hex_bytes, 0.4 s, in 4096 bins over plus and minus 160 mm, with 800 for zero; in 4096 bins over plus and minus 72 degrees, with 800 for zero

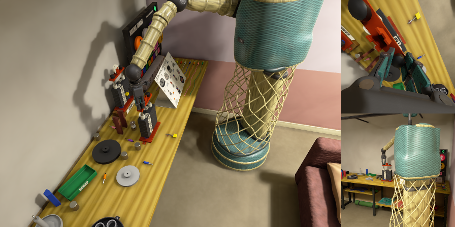R -245 881 1018, 0 100 0, 36 0 -93, 29. Base. Camera 1194, -5 69 72, 100 7 0

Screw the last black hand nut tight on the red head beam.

80C8038018027FFD13FFE800800800
